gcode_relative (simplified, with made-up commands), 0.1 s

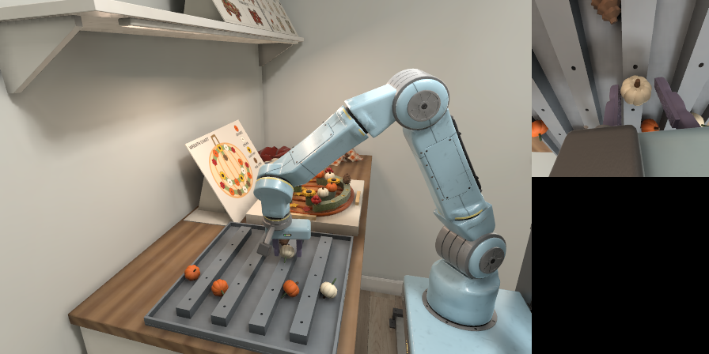R 499 114 909, 2 -18 -98, -98 -18 1, 44. Base. Camera 291 802 1363, 30 -89 -34, -95 -31 -4

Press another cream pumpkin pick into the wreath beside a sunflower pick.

G91 G1 X0.0 Y-1.2 Z-0.5 A6.7 B1.3 C-1.7 S43.5
